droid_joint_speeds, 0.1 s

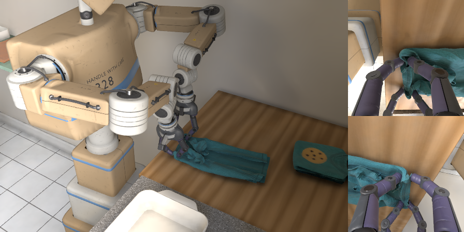R joints 93 3 -103 104 -65 -6 7, 318 -6 918, 5 23 -97, -100 -5 -6, 14, tips 0 -15 147, 0 15 147. L joints 97 13 -107 117 -68 -6 15, 312 92 918, 6 -12 -99, 100 5 6, 5, tips 0 11 147, 0 -11 147. Torso joints 543. Base. Camera 693 -826 1720, -34 74 -58, 91 42 0

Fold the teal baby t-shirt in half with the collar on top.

[0.00, 0.00, 0.00, 0.00, 0.00, 0.00, 0.00, 0.96, 0.000, -0.039, 0.002, 0.000, -0.019, 0.001, 0.00, 0.02, 0.00, -0.04, 0.01, 0.02, -0.06, 1.00, 0.000, 0.038, 0.001, 0.000, 0.019, 0.003, 0.000, 0.000, 0.000, 0.00]
